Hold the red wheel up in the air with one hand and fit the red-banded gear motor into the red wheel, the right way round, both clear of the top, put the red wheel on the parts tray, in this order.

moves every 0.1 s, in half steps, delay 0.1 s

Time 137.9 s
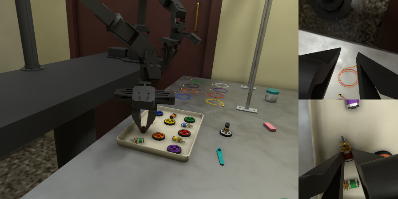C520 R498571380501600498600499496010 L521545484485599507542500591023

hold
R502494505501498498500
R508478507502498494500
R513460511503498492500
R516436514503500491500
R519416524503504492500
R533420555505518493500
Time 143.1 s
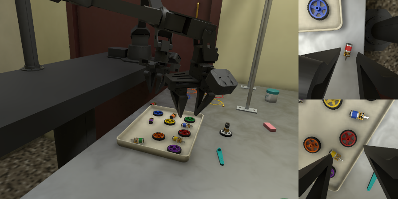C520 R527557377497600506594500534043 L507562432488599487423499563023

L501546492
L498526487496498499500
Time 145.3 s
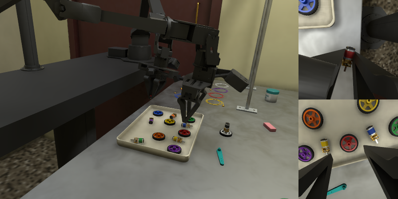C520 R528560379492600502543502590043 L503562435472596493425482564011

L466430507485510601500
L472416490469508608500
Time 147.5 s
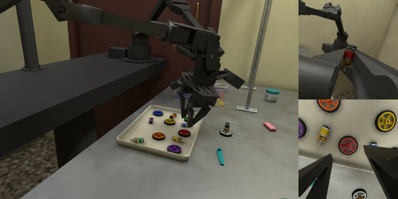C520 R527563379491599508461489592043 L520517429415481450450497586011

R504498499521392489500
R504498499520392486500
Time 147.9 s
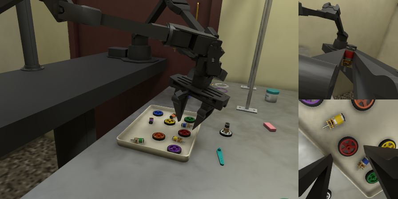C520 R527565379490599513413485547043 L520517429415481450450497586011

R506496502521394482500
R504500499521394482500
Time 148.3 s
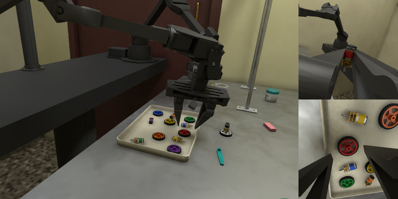C520 R527566379489598517401490491043 L520517429415481450450497586011

R506496500517424483500
R504494499513448488500
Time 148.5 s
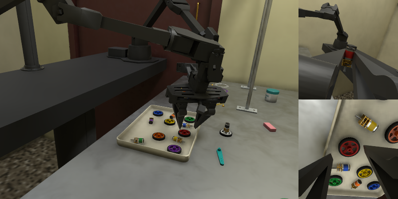C520 R527566379489597520408497461043 L520517429415481450450497587011

R504494499507474492500 L503482499
R504492499
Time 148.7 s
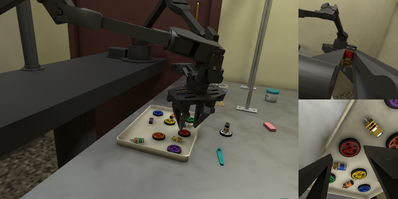C520 R527567379489597521411499455043 L520517429415481450450497587011

hold
hold
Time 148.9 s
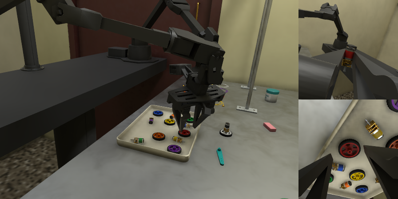C520 R527567379489597521411499454043 L520517429415481450450497587011

R509472505503498492500
R509464510
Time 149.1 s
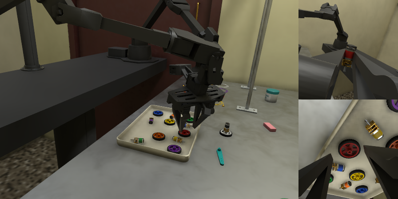C520 R527567379488597521411499454043 L520517429415481450450497587011

R505482510
R502502513503498497500
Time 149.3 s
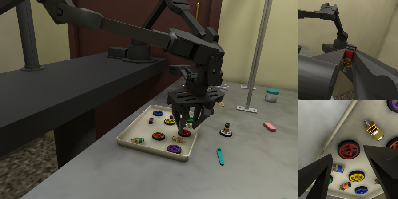C520 R527568379488597521411499454043 L520517429415481450450497587011

R502508513
R502504511
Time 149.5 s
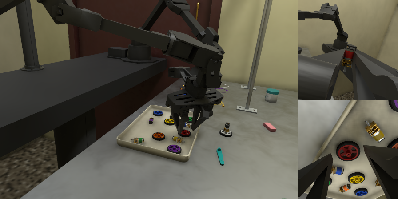C520 R527569380489597521411500454043 L520517429415481450450497587011

hold
hold
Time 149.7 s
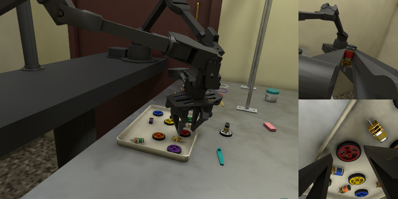C520 R526570380488597521411500453043 L520517429415481450450497587011

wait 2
R502492505499500497500
hold
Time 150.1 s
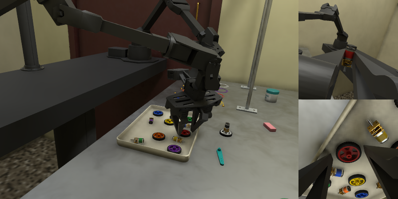C520 R526571380488597521411500453043 L520517429415481450450497587011

R502492505498502499500 L503482499496500501500
R502492505499502497460
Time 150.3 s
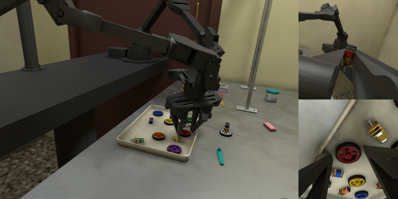C520 R526571380488597520411499454043 L520517429415481450450497587011

R503490503499502497460
R503488503501500498460
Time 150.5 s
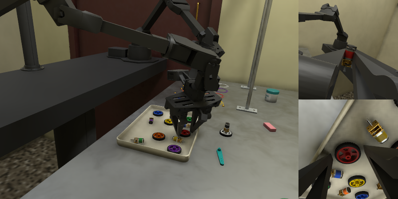C520 R526571380488597520411499454033 L520517429415481450450497587011

R505488504501500498490
R505488504501500498490
R505488504501500498490
R505484504
R511460504500500494500
R519432507502500490500
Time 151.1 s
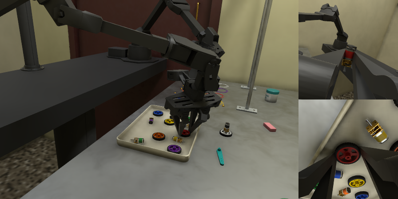C520 R526571380488597520411498454033 L520517429415481450450497587011

R521404508502500488500
R523376513503504486500
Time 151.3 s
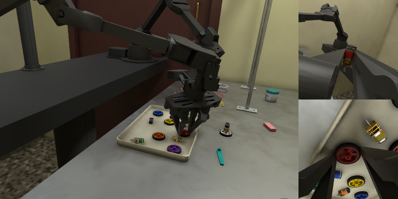C520 R526571380487597520411497455033 L520517429415481450450497587011

R521356529499522485500
R519348552497544486500 L503482499
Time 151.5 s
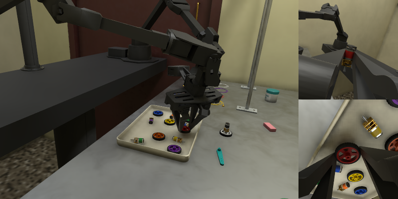C520 R526563380489597520409498458033 L520517429415481450450497587011

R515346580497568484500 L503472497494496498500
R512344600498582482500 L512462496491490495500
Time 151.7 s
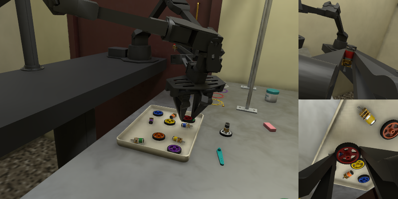C520 R527555385493598519403498477033 L520517429415481450450497586011

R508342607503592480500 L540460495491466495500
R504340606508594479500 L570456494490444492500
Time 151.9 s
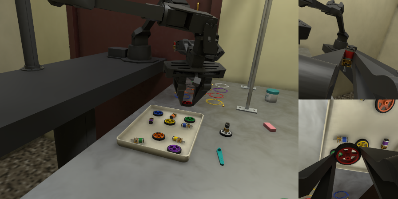C520 R527546393500598518400499504033 L521517429418481446446497584011

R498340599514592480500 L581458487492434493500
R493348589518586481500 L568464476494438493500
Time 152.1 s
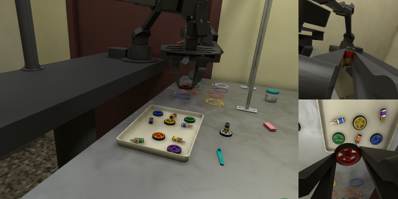C520 R526538401508598518405502532033 L528516428429481432431499573011

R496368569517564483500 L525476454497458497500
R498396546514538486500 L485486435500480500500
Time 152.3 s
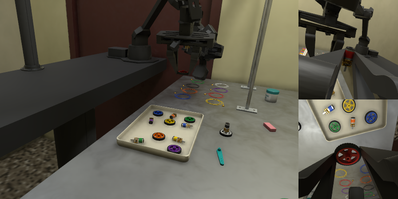C520 R525532406513597519413502549033 L532517426438482424423499563011

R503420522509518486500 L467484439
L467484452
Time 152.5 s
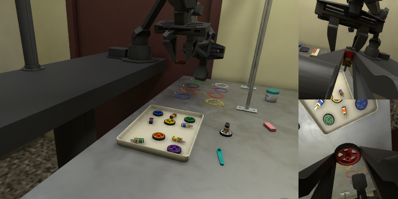C520 R524528410516597520418502557033 L531517422442483420419498559011

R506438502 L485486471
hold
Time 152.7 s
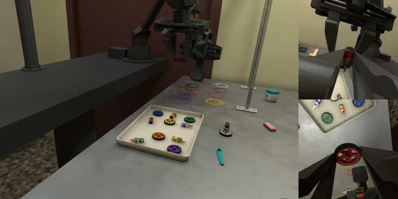C520 R525527410517597520419502559033 L527517418441483421420498560011

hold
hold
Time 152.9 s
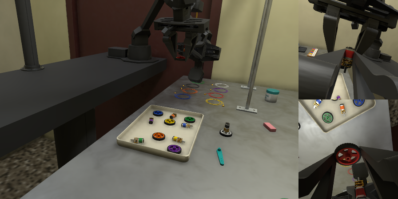C520 R525527410517597520419502559033 L527517417441483421420498560011

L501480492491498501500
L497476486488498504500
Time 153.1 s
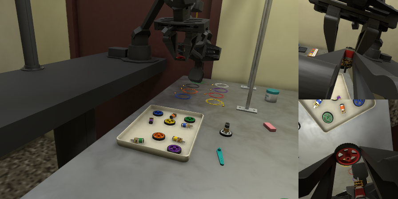C520 R525527410517597520419502559033 L527517417442482420419498559011

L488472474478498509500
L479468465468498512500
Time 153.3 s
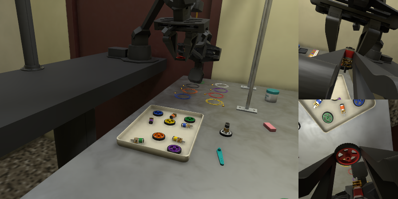C520 R525527410517597520419502559033 L527517416443479421419498559011

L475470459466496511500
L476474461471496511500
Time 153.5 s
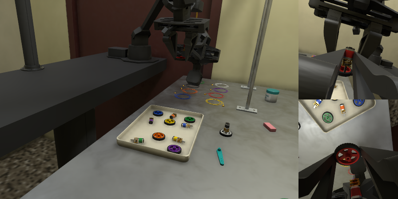C520 R525527410517597520419502559033 L525516413445470422419500558011

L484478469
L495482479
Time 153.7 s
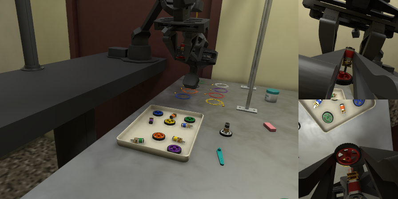C520 R525527410517597520419502559033 L522516410446464424418500558011

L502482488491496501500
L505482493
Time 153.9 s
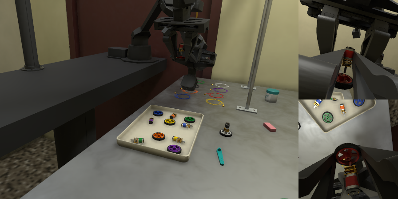C520 R525527410517597520419502559033 L523516409447463423418500557011

hold
hold
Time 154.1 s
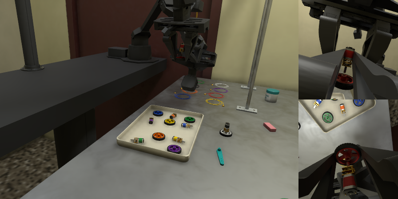C520 R525527410517597520419502559033 L523516409448463423417500556011

R503452503 L499486496496500499500
R503456503503500491500 L498490495498500499500
R502458505 L497492497
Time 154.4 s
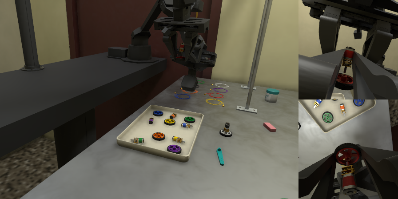C520 R525527410517596520420502559033 L523516409448463423417500556011

R502460505 L497492497498502499500
R502460505505498493500 L497492497
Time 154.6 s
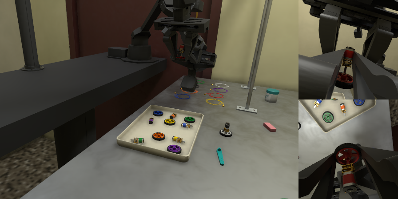C520 R525527410518597519420503559033 L523517409448463423417500556011

R502462505 L497490497498502499500
hold
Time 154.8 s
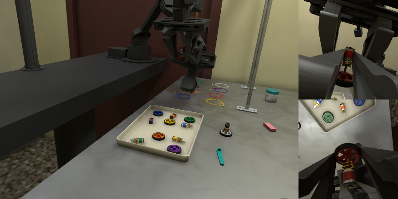C520 R525527410517597519419503559033 L522517409447464423418499557011

hold
R503462503 L501490498498500499500
R504462501503500492500 L503490497
R504462499 L507492498
L509492499498498499500
R507462498 L513492500
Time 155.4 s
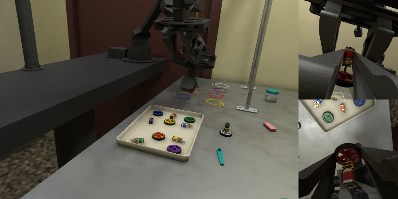C520 R525527410517597519419503559033 L523517409447464423418499557011

L515492501
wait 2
R506462500 L509490499
R506462502 L505490498498500499500
R506462500 L508490496
L511490498498498499500
R506464500 L515490499
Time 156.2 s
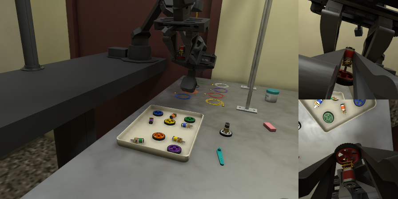C520 R525527410517597519419503559033 L523517408447463423418498557011

R506464500 L517490500499496497500
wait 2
R506458502 L509492499497498497500
R507452505505500491500 L501496498495500496500
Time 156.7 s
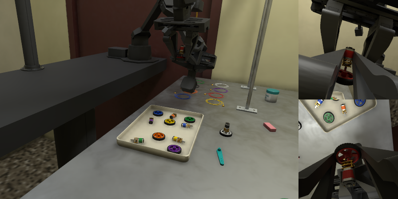C520 R525527410517597519419503559033 L523517408448464423418498557011

R506448507506500489500 L499502497
R505448508 L499510497497502497500
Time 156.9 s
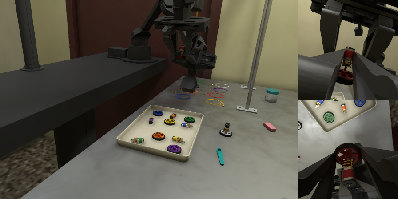C520 R525526410518597519419503559033 L523517408447463423418500557011

R505442508507500488500 L499518497501502496500
R507436511507500486500 L498524499503502497500
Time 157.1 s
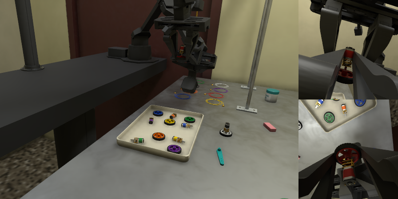C520 R525526410518597519419503559033 L523518408447463424418500557011

R506432513509498486500 L497530501506502496500
R505426515510498484500 L495536502508502496500
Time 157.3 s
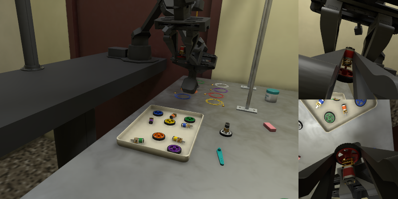C520 R525526410518597519419503559033 L523518408447463424418501557011

R505424515 L495538502510502497500
R505420515 L495536502
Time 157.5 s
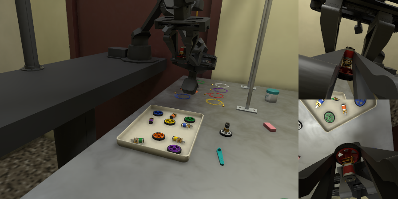C520 R525526410518597519419503559033 L523518408447463424418501557011

L495536502
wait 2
R507432511509498486500 L496526499
R505442508507500488500 L499516497507502498500
R507438509 L497522497
R507432509507498486500 L495530496509502499500
R509426512510498484500 L493536495511502498500
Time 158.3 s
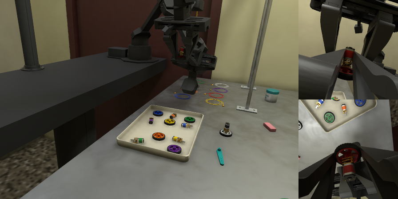C520 R525526410518597519419503559033 L523518408446463424418501558011

R509422512 L492544497
R508418514 L490548498513502498500
R507416515511498483500 L489550500
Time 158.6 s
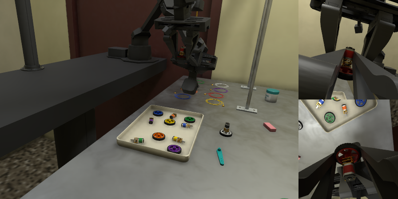C520 R525526409518597519419503559033 L523518408446463424418501557011

hold
R504472501502500494500 L502474501494500498500
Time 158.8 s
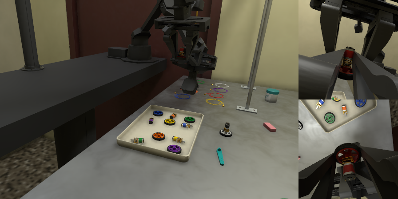C520 R525526409517597519419503559033 L523518408446463424418501557011

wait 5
L501474498494500498510
L501474498494500498506
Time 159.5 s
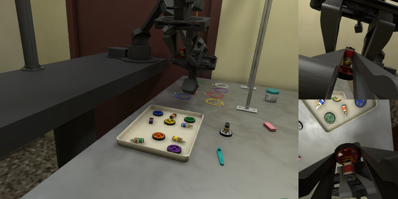C520 R525526409517597519419503559033 L523518408446463424418501557021

L500470500
L498454499493500495500
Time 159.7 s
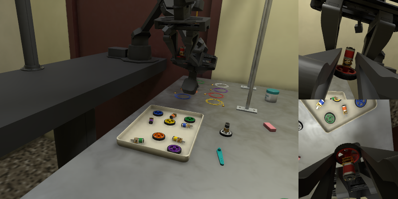C520 R525526409517597519419503559033 L523518408446463424418501557017

L497438501492500493500
L497434501497498490500
